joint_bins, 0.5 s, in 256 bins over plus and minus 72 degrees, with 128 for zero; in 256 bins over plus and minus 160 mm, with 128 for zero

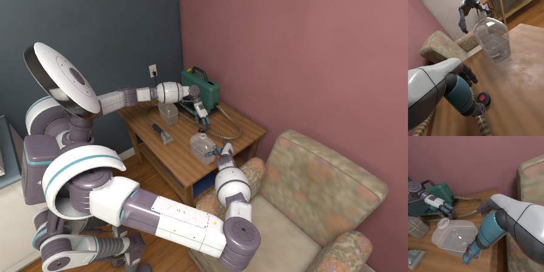R joints 100 57 -97 108 50 -12 90, 725 -75 862, -4 79 -61, 100 5 0, 119, tips 21 -13 152, 30 130 153, 6 130 154. L joints 94 37 -71 58 108 -72 -76, 855 244 780, -1 0 -100, -5 100 0, 66, tips 22 -15 153, 30 -101 155, 5 -101 154. Torso joints 421. Base. Camera 119 -726 1797, 45 57 -68, 79 -62 0

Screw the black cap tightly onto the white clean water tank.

116 121 138 125 118 123 132 255 128 128 128 128 128 128 128 128 128 124 124 129 122 127 130 123 141 128 128 128 128 128 128 128 128 128 128 128 128 128
